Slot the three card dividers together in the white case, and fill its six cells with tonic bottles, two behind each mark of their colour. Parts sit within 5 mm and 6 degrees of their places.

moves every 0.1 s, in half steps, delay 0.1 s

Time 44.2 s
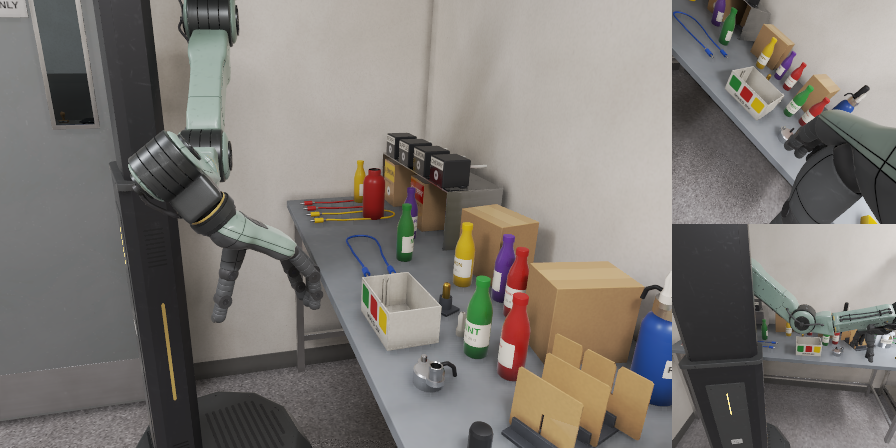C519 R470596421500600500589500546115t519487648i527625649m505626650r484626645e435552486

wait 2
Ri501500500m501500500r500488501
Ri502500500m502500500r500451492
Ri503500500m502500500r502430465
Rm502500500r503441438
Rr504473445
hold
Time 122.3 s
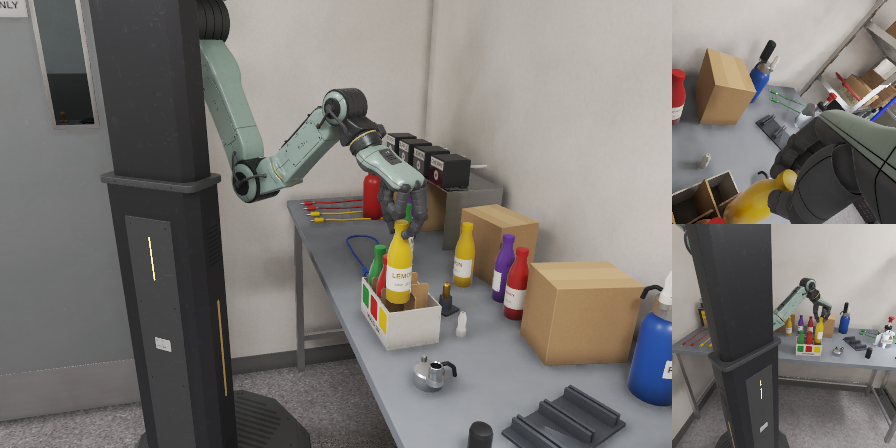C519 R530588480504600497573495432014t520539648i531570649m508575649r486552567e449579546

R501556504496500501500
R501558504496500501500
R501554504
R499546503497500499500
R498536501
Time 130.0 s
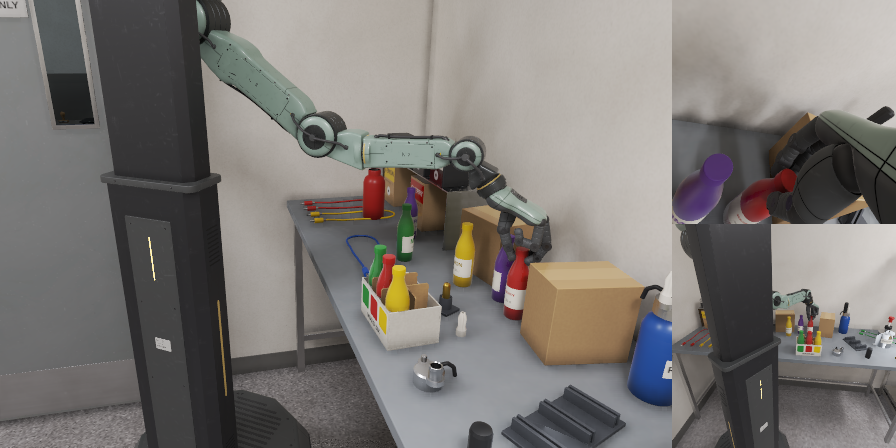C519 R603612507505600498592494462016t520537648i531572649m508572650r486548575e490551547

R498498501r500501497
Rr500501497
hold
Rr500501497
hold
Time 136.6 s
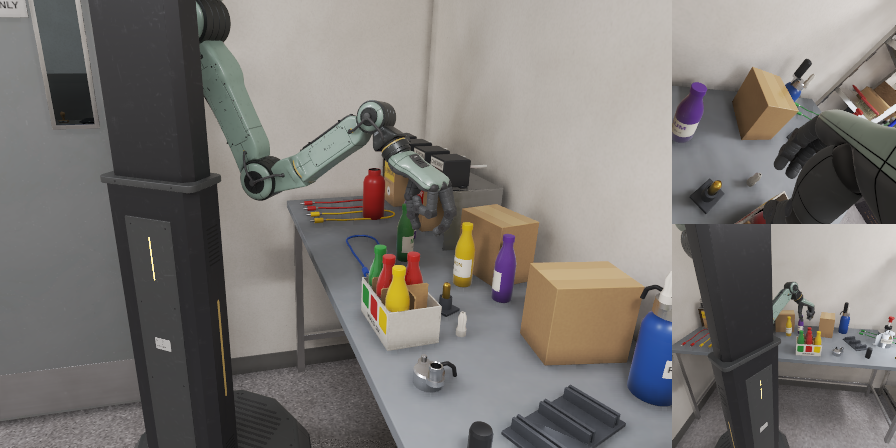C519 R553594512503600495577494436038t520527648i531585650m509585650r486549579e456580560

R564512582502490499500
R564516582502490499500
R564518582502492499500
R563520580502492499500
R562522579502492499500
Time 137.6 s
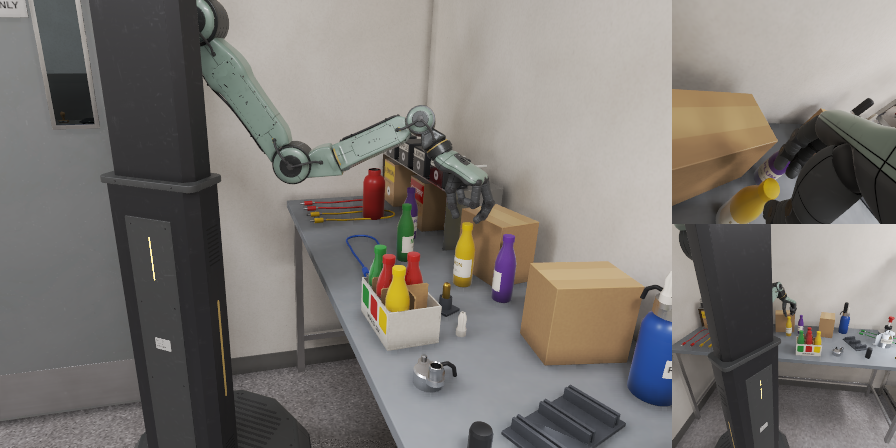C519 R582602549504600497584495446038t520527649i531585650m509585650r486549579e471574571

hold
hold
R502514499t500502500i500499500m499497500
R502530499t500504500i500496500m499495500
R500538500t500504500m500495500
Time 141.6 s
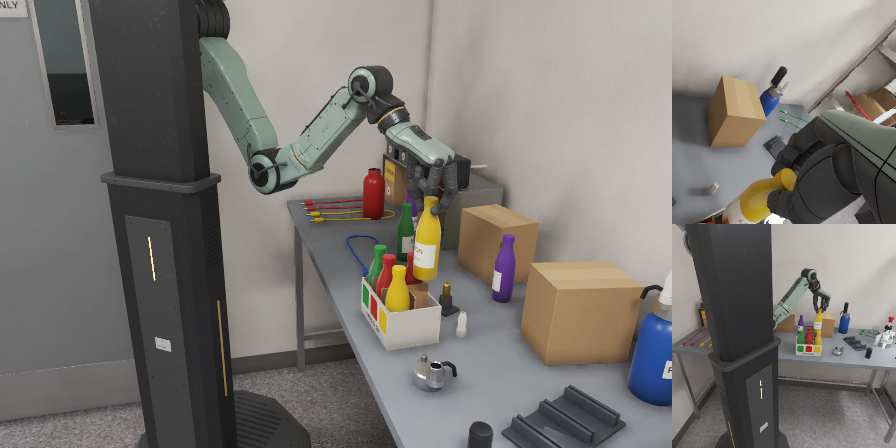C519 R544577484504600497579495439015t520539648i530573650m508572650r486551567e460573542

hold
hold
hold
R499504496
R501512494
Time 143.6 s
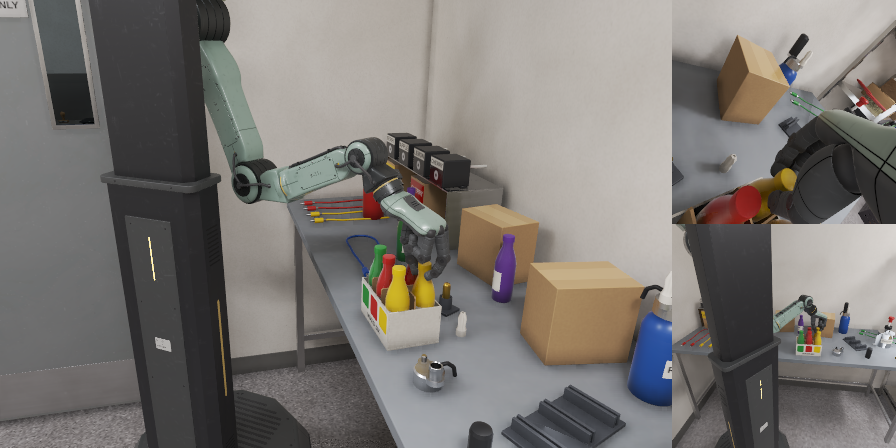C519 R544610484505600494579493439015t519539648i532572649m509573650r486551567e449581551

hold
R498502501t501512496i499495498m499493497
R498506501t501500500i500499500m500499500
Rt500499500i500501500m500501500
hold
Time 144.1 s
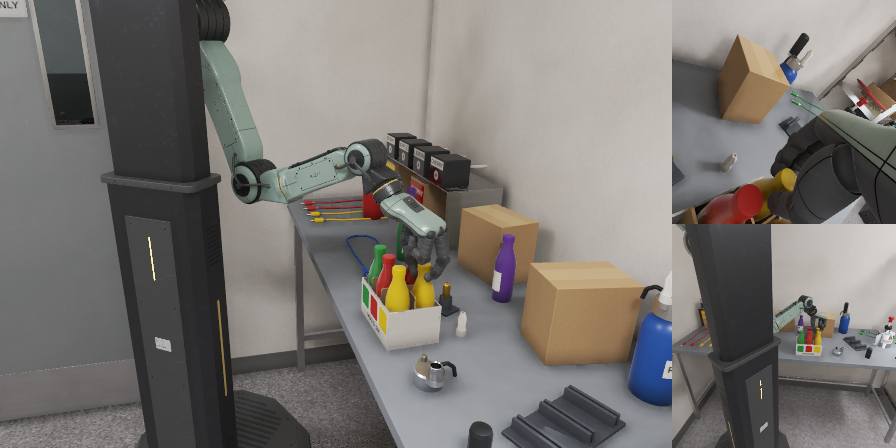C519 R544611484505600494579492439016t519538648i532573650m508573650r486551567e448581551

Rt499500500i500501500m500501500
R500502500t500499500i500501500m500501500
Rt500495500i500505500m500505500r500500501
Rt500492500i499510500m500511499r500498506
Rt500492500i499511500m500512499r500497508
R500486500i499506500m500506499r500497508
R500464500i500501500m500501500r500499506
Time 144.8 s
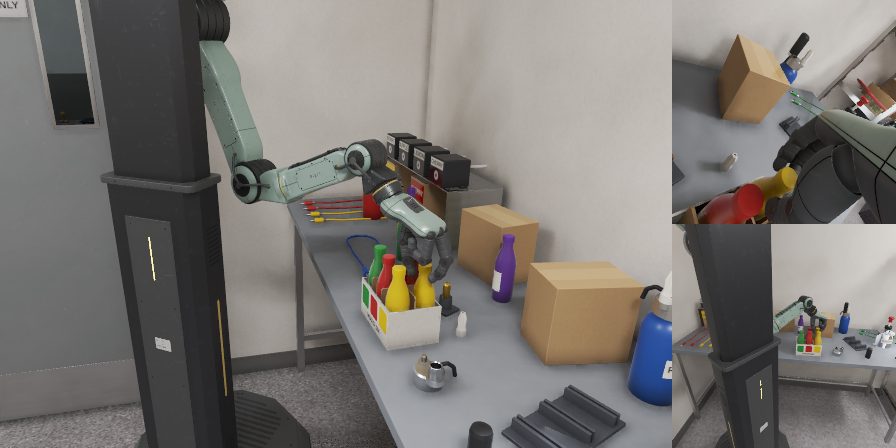C519 R544611484505600494579493439035t519529649i531584650m508584650r486549573e448581551

R499448506500498500500i500499500m500498500r500500504
R500446514500496500500
R502448535501494502500
R503448563501488502500r500500501
R505456583501484502500
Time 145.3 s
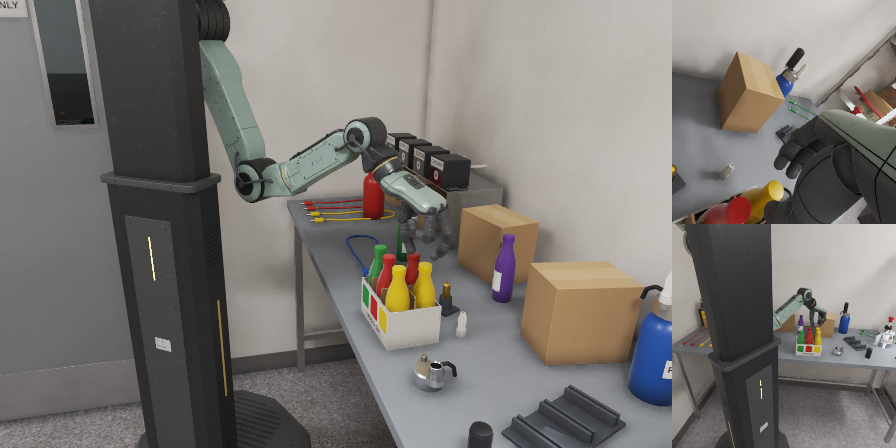C519 R544599488505600494581493441038t519527649i531585650m508585649r486548579e451580551

R506472595501482502500
R505488600501480502500
R505500600503478501500
R505508600503476501500
R505512600503474501500
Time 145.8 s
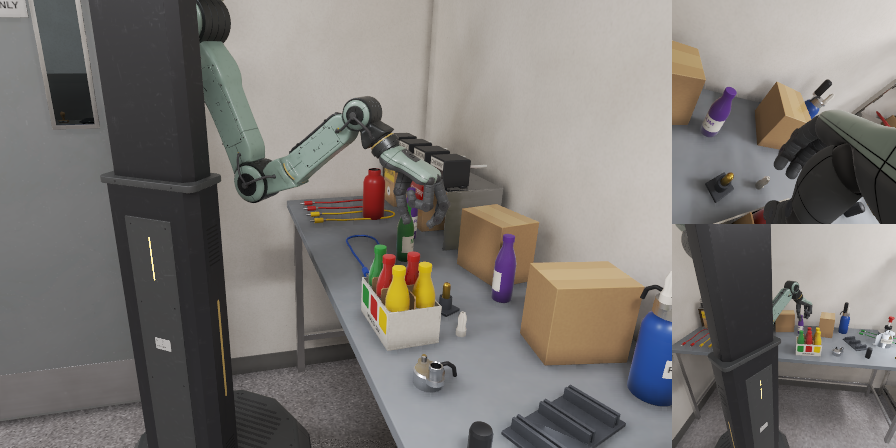C519 R545592516505600495591493458038t519527649i531585650m508585649r486548580e448584561

R505514600503474501500
R506514599503474501500
R506512599503474501500
R505512600503476501500
R505510600503476501500
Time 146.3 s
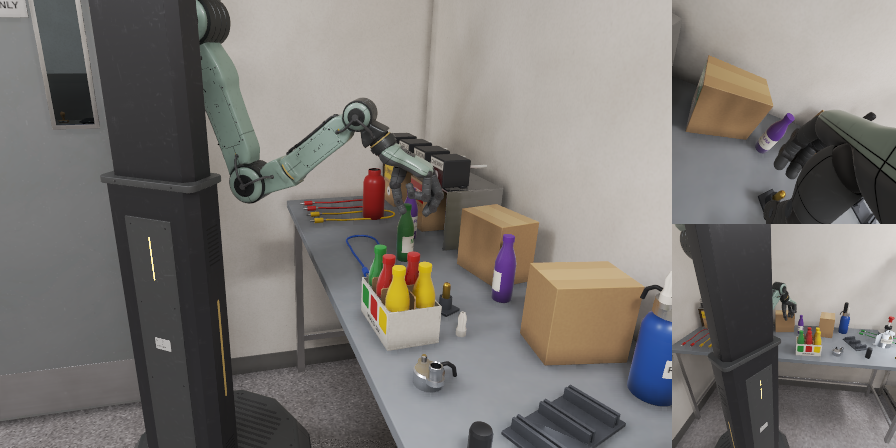C519 R547595542506600497598494480038t519527649i531585650m508585649r486548580e444586567

R505512600503476501500
R506512599503476501500
R505512598502478499500
R504514596502482499500
R502516597501484502500
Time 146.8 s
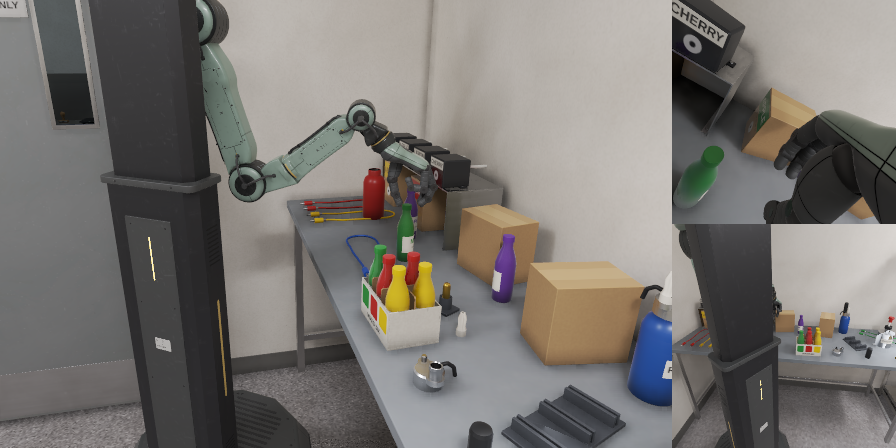C519 R548599573506600499600494504038t519527649i531585650m508585649r486548580e441587574

R502514585501486502500
R502512564502490499500
R500508536
R499504513
hold
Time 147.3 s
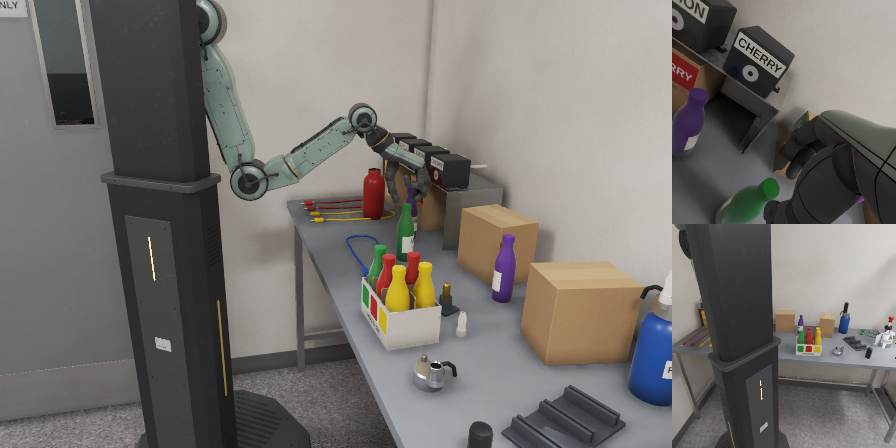C519 R549602590505600500599495513038t519527649i531585650m508585649r486548580e441587577

hold
hold
hold
R500514500t501502500i500498500m500499500
R501528502t501505500i500495500m500496500
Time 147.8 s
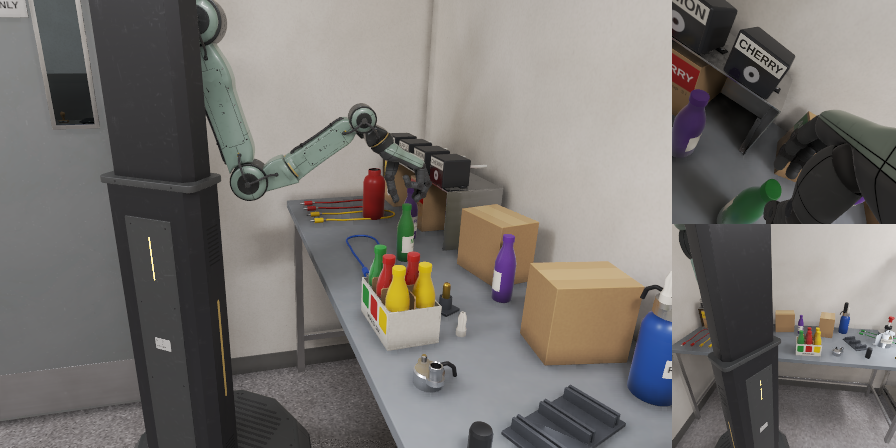C519 R549602590506600500599494512038t519527649i531585650m508585649r486548580e440587577

R501536502m500496500
R503536501t500504500i500495500m500496500
R502530499t500504500i500495500m500496500
R500520500i500495500m500496500
R500508500t500504500i500495500m500496500
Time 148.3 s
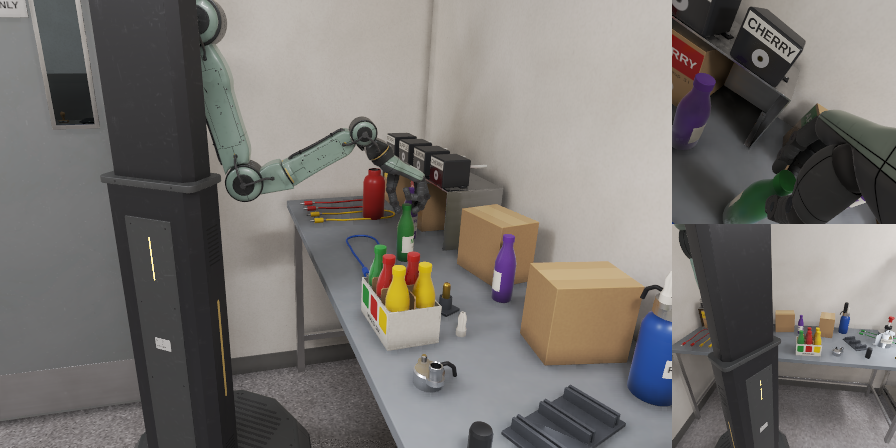C519 R549612590505600500599495512024t520534649i531576650m508578650r486548580e437588577

Rt500504500i500495500m500496500
Ri500495500m500496500
Rt500499500i499500500m500495500
Rt500508498i499496499m500497499r500500499
Rt501518495i498492497m499494497r500500496
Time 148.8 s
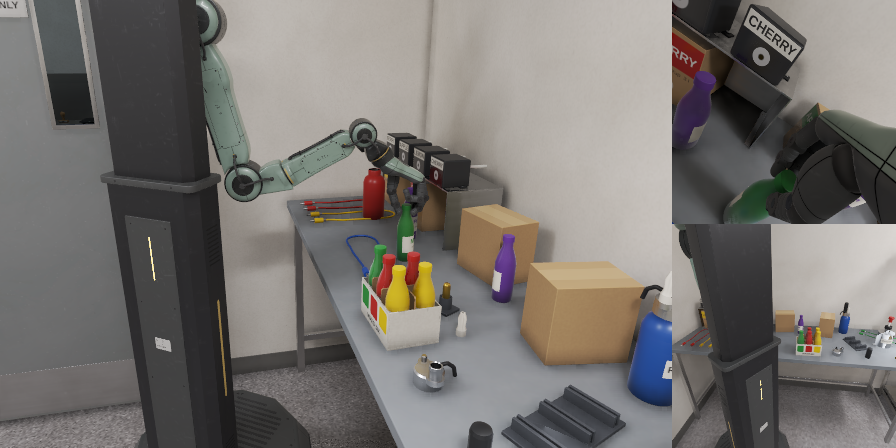C519 R549612590506600500599494512018t520536649i531573650m508574650r486548580e437588577

Rt501520494i499491497
Rt501516495m499493497r500500496
Rt502517495i499490497m500492497r500500497
Rr500500497
R500496500r500501497
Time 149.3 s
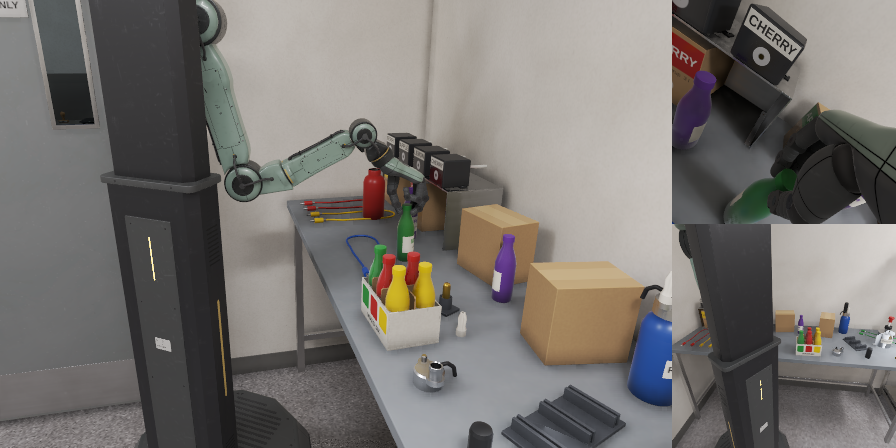C519 R549612590505600500599495512015t520539648i531572650m508574650r486548574e437588577

R500476500r500501497
R499454498t502518495m499491497r500501497
R498446494t502521493i498489496m499490496r500501497
R497448485501502502500t503523492i497488496m499489495
R496442465501506502500t503524491i497487495r500501498
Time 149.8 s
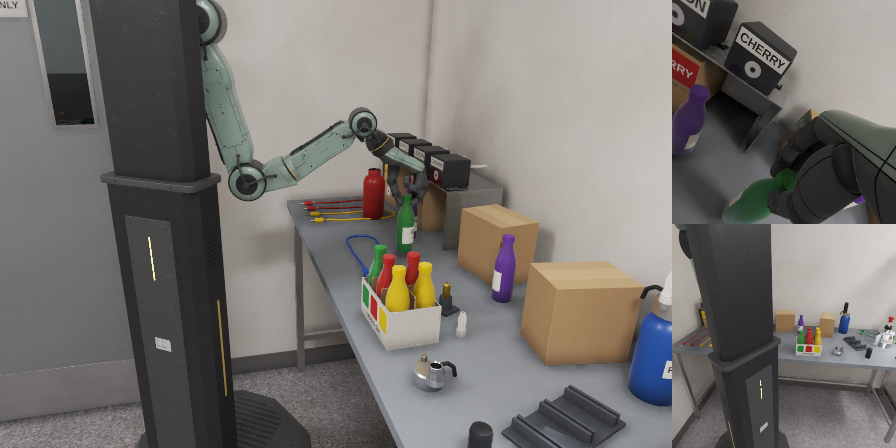C519 R549603589505600501599495512015t520539648i532572650m508573650r486550569e439587577

R491438443500510500500r500502498
R488436428500512500500m500489495
R487436422500514500500
R484440419498518501500
R485442416498520501500
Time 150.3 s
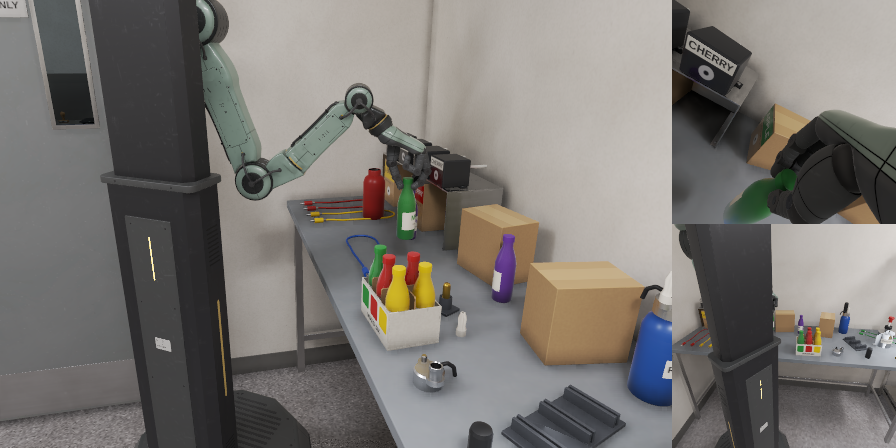C519 R546587572506600501600494501014t520539648i531572650m508573650r486552567e446586573

R486450411498520501500
R487456408498520501500
R484460407500520500500
R484462407500520500500
R484466405498520501500
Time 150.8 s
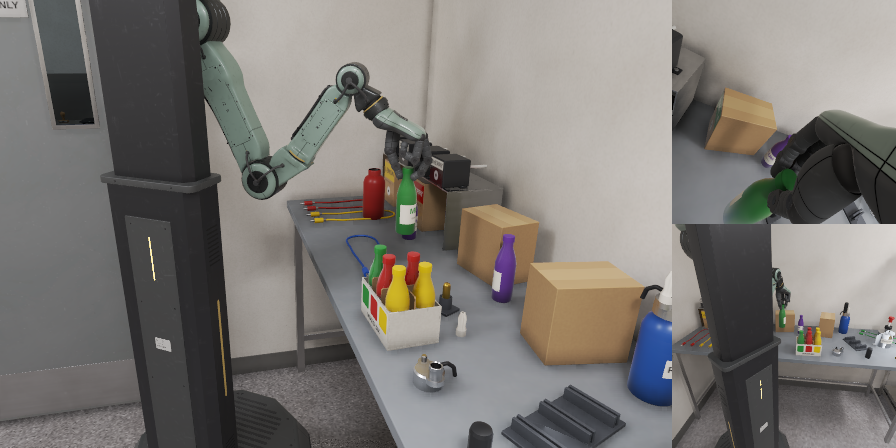C519 R542574547506600500598494482014t520539648i531572650m508573650r486552567e452583565

R484470405498518501500
R483484403498518501500
R483498403498516501500
R484520415498514501500
R487538430499512498500
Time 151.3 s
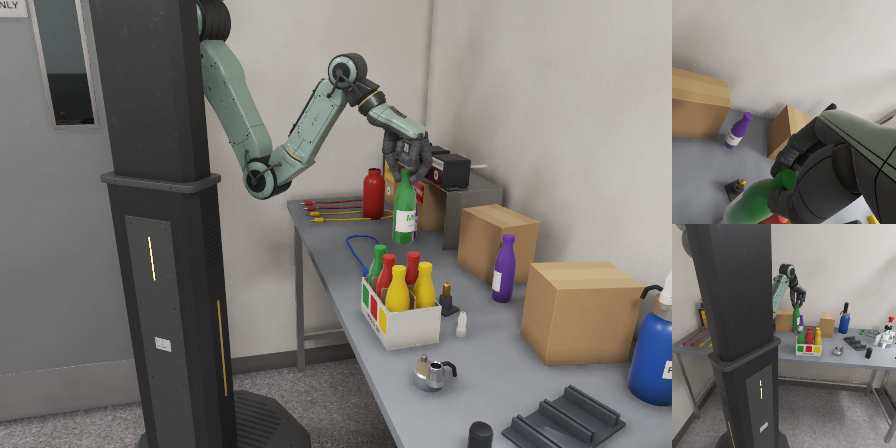C519 R537571520505600499594495466014t520539648i531572650m508573650r486552567e455579555

R491542458
R496536483497502499500
R499522498
hold
hold
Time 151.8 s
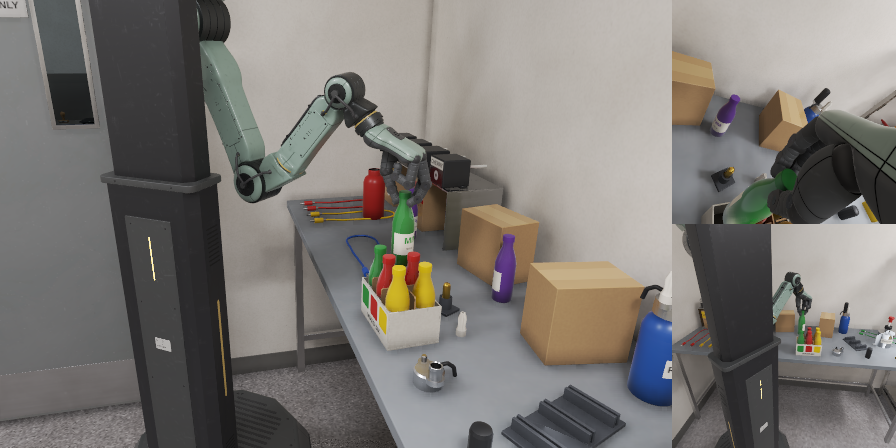C519 R536580511505600498592495462014t520539648i531572650m508573650r486552567e449582554

hold
R501506502
R504514502
R502522503
R501526502
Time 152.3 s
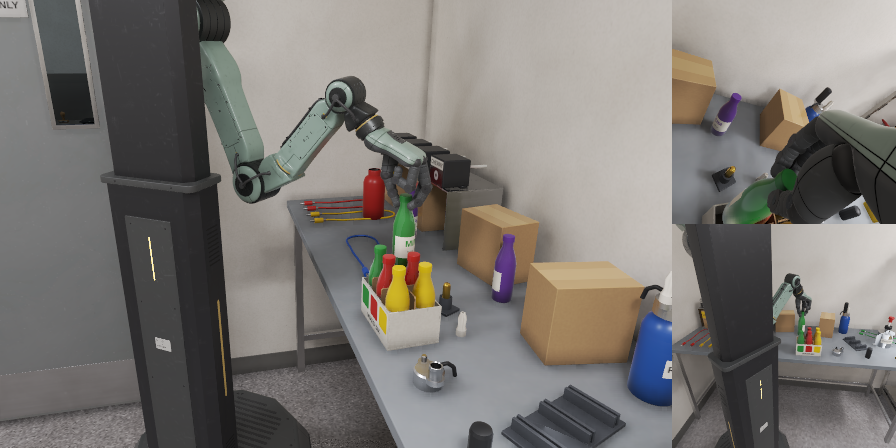C519 R537583512505600498592495462014t520539648i531572650m508573650r486552567e449582555

R498536501
R498544501
R498552501
R498556501
R498556501
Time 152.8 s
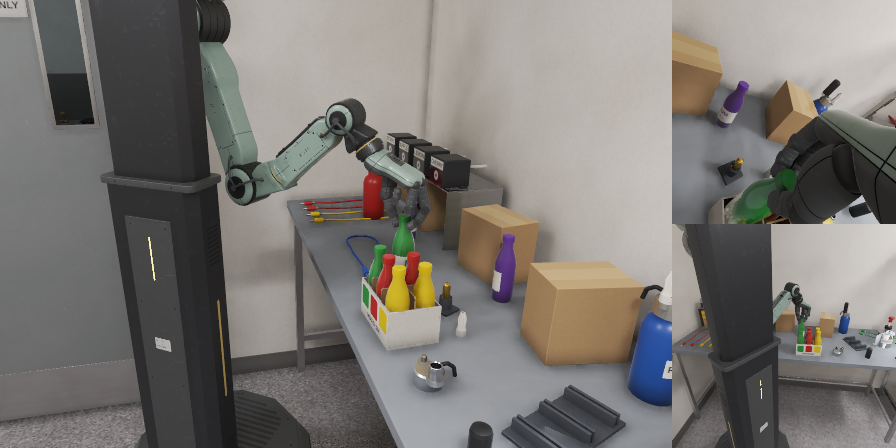C519 R536595512505600498592495462014t520539648i531572650m508573650r486552567e443585559

R497554499
R497546499
R498538501
R500524500
R500514500
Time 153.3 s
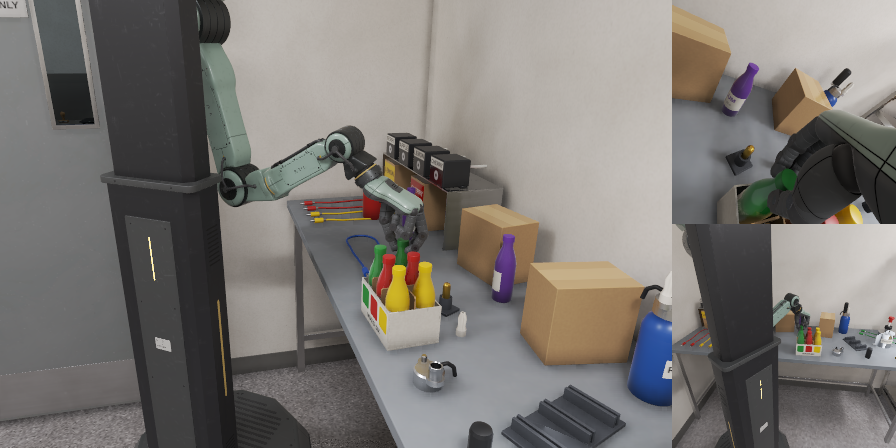C519 R536609512505600498592495462014t520539648i531572650m508573650r486552567e437587562

hold
R498498501
hold
hold
R500502500t501518495i498490497m500491496
R500504500t500506499i499497499m500497499
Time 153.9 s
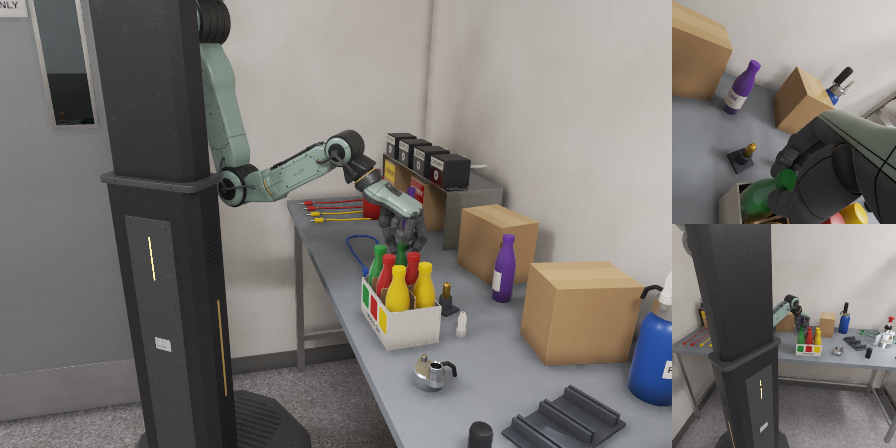C519 R536610512505600498592494462014t520539648i531572650m508573650r486552567e436587563

R500502500t500499500i500501500m500501500
hold
Ri500501500m500501500
Rt500500499
Rt500497500i500503500m500503500
Rt500493500i500508500m500507500r500498504
Rt500490500i500513499m500511499r500497507
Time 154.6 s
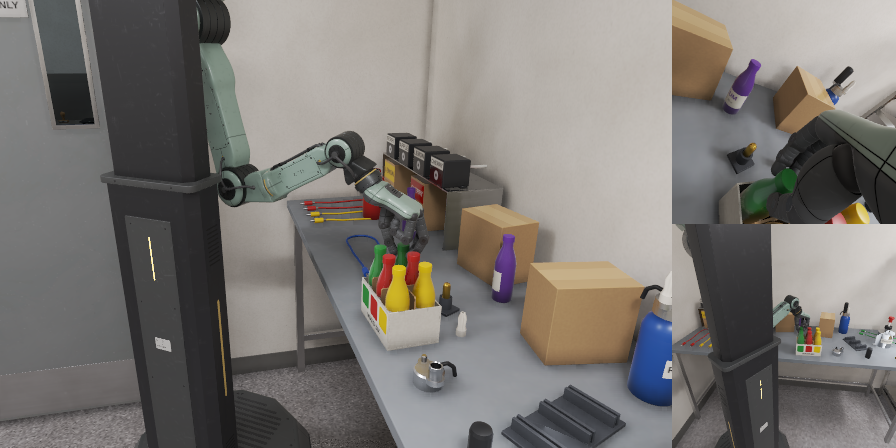C519 R536611512505600497592494462024t519534648i531577650m508578650r486551568e436587563

Rt500493501i500508500m500507500r500497508
R500492500t500500501i499500500m500499500r500499507
R500474500t500499500i500499500m500500501r500500505
R500452500t500496500i500504500m500504500r500500504
R500430500t500492500i500509500m500509500
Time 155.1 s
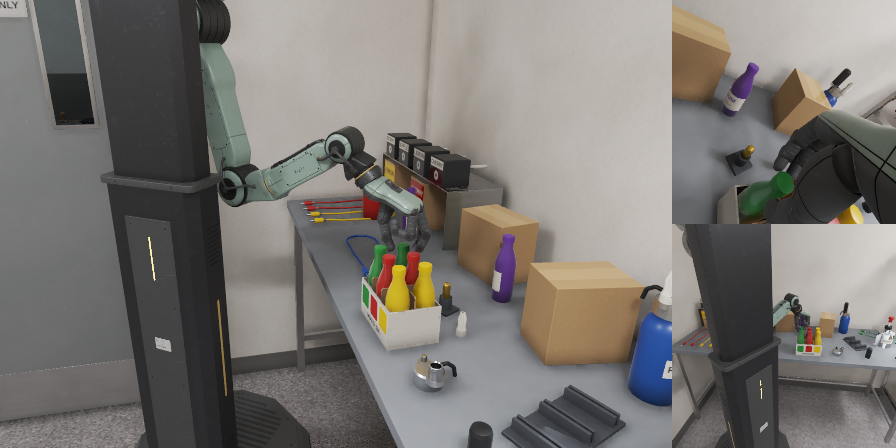C519 R536605512505600497592494462039t519527649i531585650m508585650r486549578e438587562

R495416503t500490500i500510500m500510500
R486414507t500492500i500507500m500508500
R473420513
R455432523
R448446527
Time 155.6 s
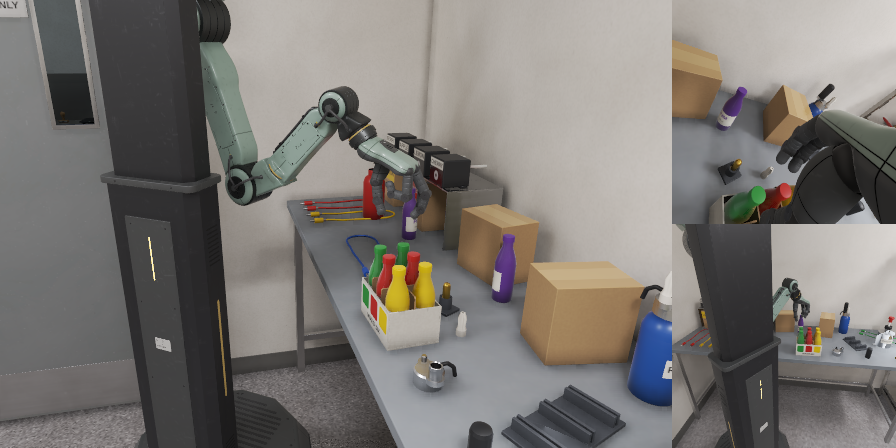C519 R530584515506600497592494462059t519517649i531595650m508596650r486549580e443585558

R455466526
R468484517
R484496508
hold
hold
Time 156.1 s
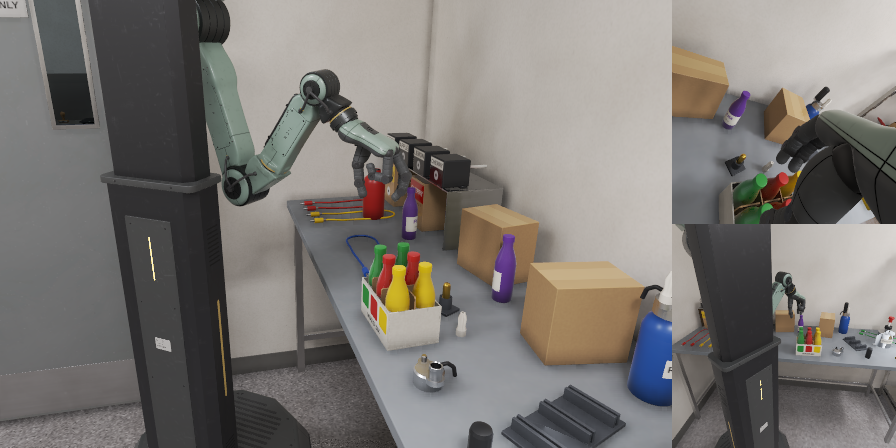C519 R523579519505600497592494462060t519517649i531595650m508596650r486549580e441586560

hold
hold
hold
hold
hold
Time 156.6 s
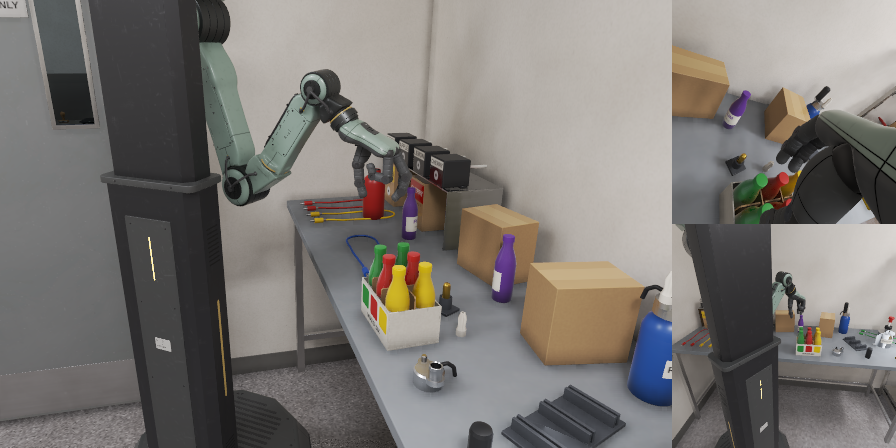C519 R523579519505600498592494462060t519517649i531595650m508596650r486549580e441585559

hold
hold
hold
hold
hold
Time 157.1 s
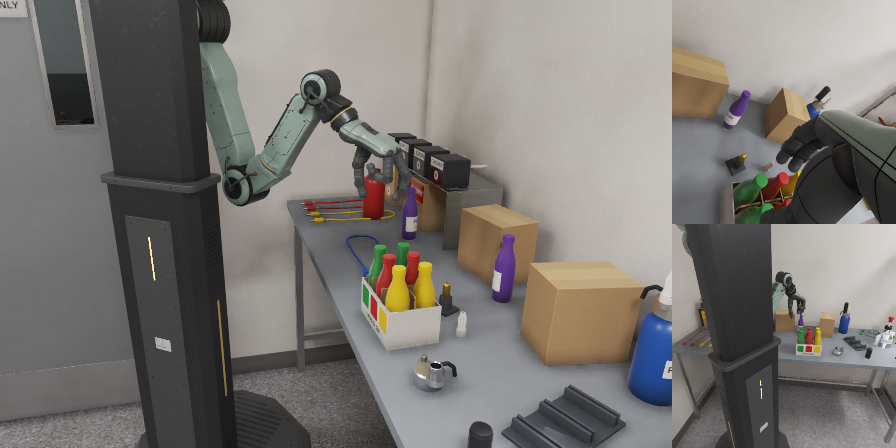C519 R523579519505600498592494462060t519517649i531595650m508596650r486549580e441585559

done
